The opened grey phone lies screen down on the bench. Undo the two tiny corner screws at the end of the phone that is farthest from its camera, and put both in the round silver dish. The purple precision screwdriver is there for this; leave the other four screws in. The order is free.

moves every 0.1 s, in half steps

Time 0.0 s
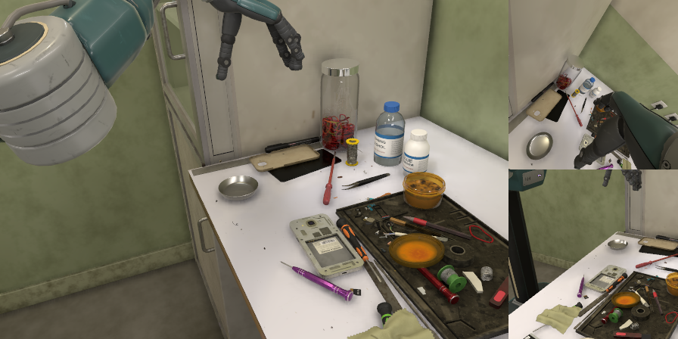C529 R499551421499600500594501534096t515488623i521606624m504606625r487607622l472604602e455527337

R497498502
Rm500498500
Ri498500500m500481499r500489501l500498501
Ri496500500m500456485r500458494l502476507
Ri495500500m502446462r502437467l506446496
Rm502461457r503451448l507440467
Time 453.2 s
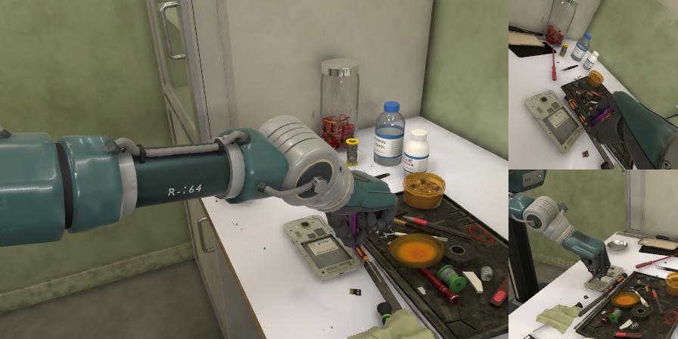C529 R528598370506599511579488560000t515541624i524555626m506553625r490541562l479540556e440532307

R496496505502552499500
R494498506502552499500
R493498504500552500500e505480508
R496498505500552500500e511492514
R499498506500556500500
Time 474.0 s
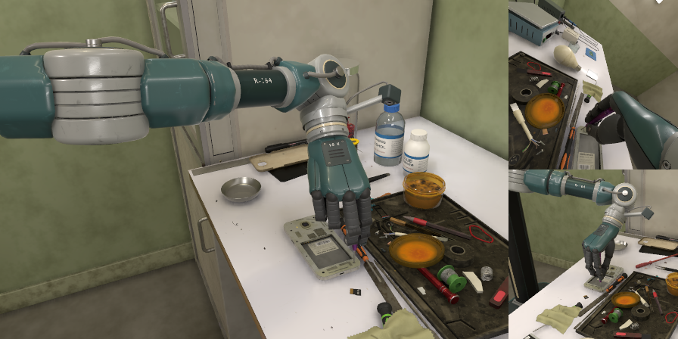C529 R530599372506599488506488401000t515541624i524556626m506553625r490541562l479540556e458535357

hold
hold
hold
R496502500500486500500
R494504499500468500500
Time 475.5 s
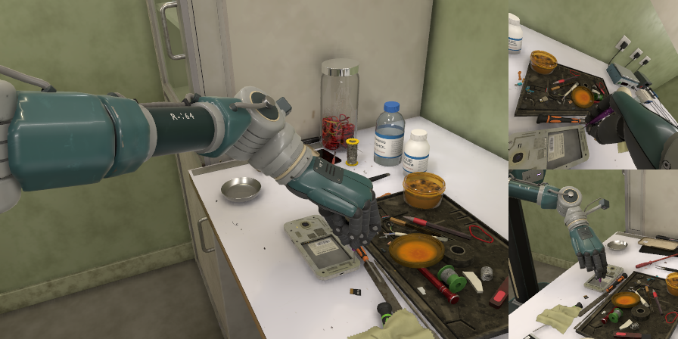C529 R528600371513599502597488481000t515541624i524556626m506553625r490541562l479540556e446528316

R497506495500422500500e467502452
R497506495500424500500
R497506495498434501500
R498506497500444500500e492490491
R500504496500450500500
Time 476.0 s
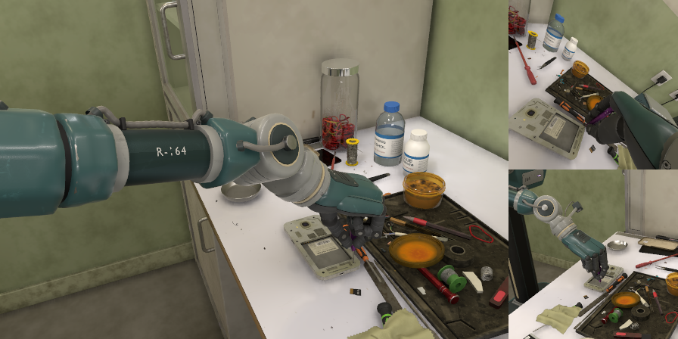C529 R528600370510599509592488536000t515541624i524556626m506553625r490541562l479540556e440527308

R500504496500452500500
R500506496498452501500e500538496
R499506498498452501500
R499506498500444500500
R501506497500434500500e516560525
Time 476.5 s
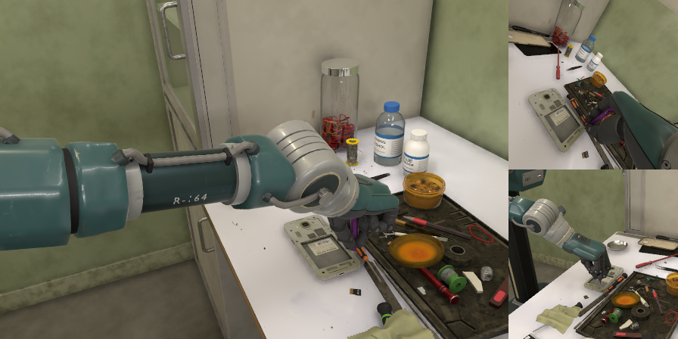C529 R529599370505599512568488572000t515541624i524556626m506553625r490541562l479540556e440533308

R501506497500428500500
R502506499498424501500
R501506502500430500500
R499506503500444500500
R496504500500462500500
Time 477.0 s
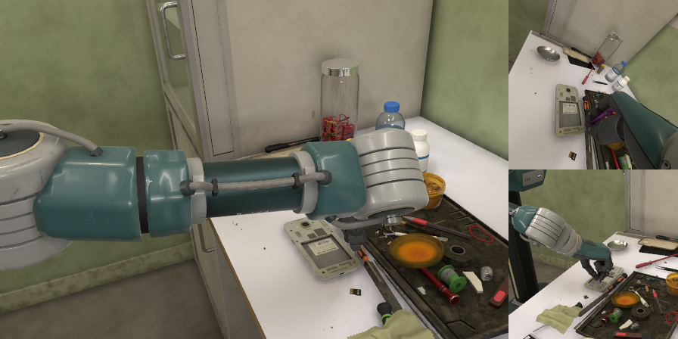C529 R530599369498599513520488597000t515541624i524555626m506553624r490541562l479540556e449543324

hold
hold
hold
hold
R497498502
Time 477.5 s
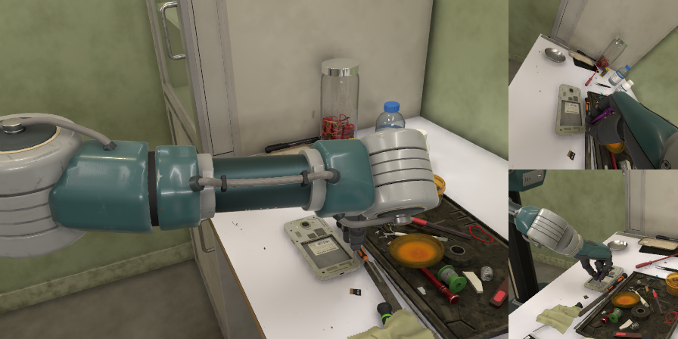C529 R530599369498599513515488598000t515541624i524555626m506553624r490541562l479540556e451543327

R497492502498502501500
R496490500498520501500
R494488499500542500500
R490492499500564500500e456478414
R489494502502576499500
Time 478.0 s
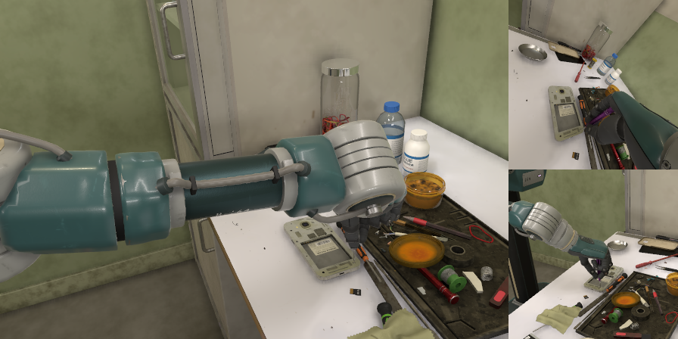C529 R529598369500599512546489588000t515541624i524555626m506553625r490541562l479540556e445541316

R492496505502576499500
R494496506502566499500e475462464
R495498508502556499500e488460481
R494498506502552499500e493462493
R493498504500552500500e496466498
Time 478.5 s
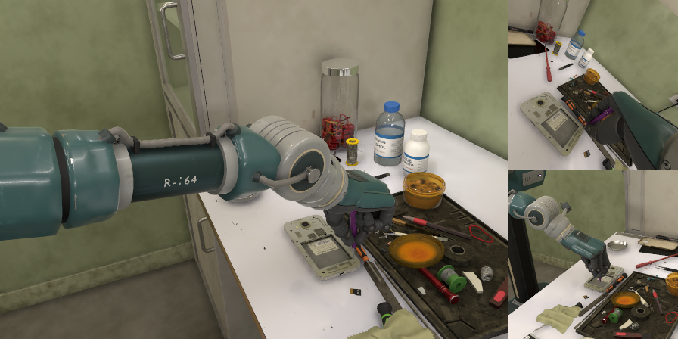C529 R528598370507599511584488553000t515541624i524555626m506553625r490541562l479540556e439531307

R495496503500552500500e504470507
R496496505500552500500
R496498505502552499500
R496498505502556499500
R497498507500572500500e527502535
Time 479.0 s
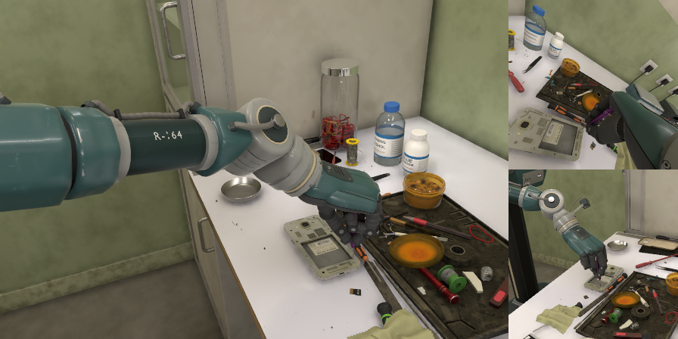C529 R527598370511599506599488510000t515541624i524555626m506553625r490541562l479540556e440527309

R498498508500590500500
R499498510501604497500e550496580
R501498509499608498500
R503496508500610500500
R501498509501608502500
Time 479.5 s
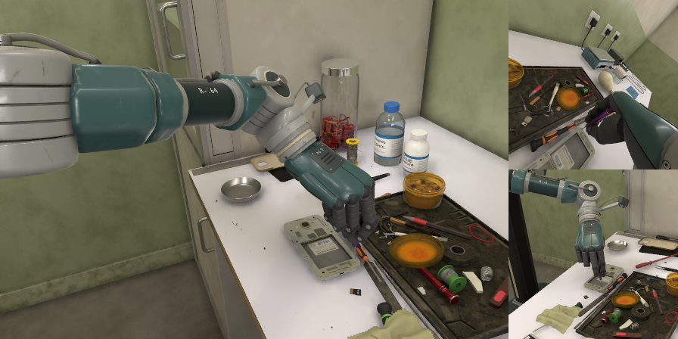C529 R529598372513599495569488429000t515541624i524555626m506553625r490541562l479540556e452527328

R501500506501608502500e540522628
R501500506501604502500
R501498506500590500500
R498500504500568500500
R498498501500534500500
